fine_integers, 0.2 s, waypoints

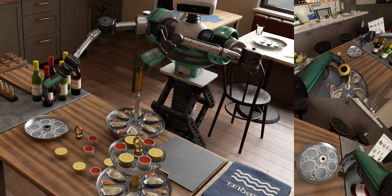R 659 -370 137, -1 0 -100, 87 -50 -1, 16, tips 15 31 124, 24 62 125, 7 62 125, -10 40 66, -21 39 60. L 442 0 372, -13 -47 -87, -97 25 1, 23, tips 15 -26 124, 24 -64 126, 6 -64 125, -10 -43 56, -22 -41 51. Base. Camera 1738 945 1061, -73 -50 -46, -60 79 9
65875,-37014,13732,-27105,-15745,156,1605,1475,3138,12439,2361,6242,12525,684,6244,12540,-964,3983,6579,-2110,3894,5968,44212,25,37175,16568,-21320,4144,2259,1451,-2618,12444,2366,-6384,12604,609,-6371,12488,-1006,-4310,5553,-2179,-4145,5069,0,0,0

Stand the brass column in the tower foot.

65892,-37031,13769,-27103,-15745,154,1545,1512,3144,12442,2445,6250,12519,679,6213,12538,-970,4000,6554,-2129,3940,5931,44380,45,36630,16635,-21381,4012,877,1691,-4592,11944,2262,-5338,12331,554,-5691,12257,-1021,-4340,5533,-2138,-4144,5068,2,30,5
